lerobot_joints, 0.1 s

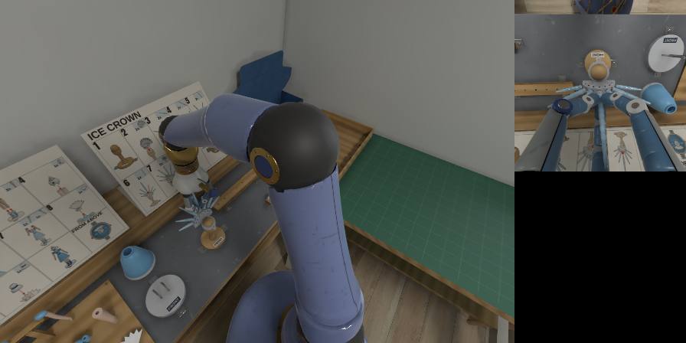R joints -22 19 11 102 -2 61 -66, 425 232 182, -5 2 -100, -16 99 3, 5, tips 0 -10 147, 9 5 147, -10 6 146. Torso joints 501. Base. Camera 18 135 725, 67 -14 -73, -20 -98 0
{"j1.pos": -21.9, "j2.pos": 19.2, "j3.pos": 11.3, "j4.pos": 102.0, "j5.pos": -1.5, "j6.pos": 60.8, "j7.pos": -65.7, "grip.pos": 3, "thumb_x.pos": 0.0, "thumb_y.pos": -9.8, "thumb_z.pos": 146.5, "index_x.pos": 8.7, "index_y.pos": 5.1, "index_z.pos": 146.6, "middle_x.pos": -9.5, "middle_y.pos": 5.5, "middle_z.pos": 146.3, "t1.pos": 500.7, "forward.pos": 0.0, "left.pos": 0.0, "turn_left.pos": 0.0}

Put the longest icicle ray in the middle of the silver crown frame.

{"j1.pos": -21.9, "j2.pos": 19.2, "j3.pos": 11.3, "j4.pos": 102.0, "j5.pos": -1.5, "j6.pos": 60.7, "j7.pos": -65.7, "grip.pos": 3, "thumb_x.pos": 0.0, "thumb_y.pos": -10.8, "thumb_z.pos": 146.5, "index_x.pos": 9.7, "index_y.pos": 5.1, "index_z.pos": 146.6, "middle_x.pos": -10.5, "middle_y.pos": 5.5, "middle_z.pos": 146.3, "t1.pos": 500.6, "forward.pos": 0.1, "left.pos": 0.0, "turn_left.pos": 0.0}
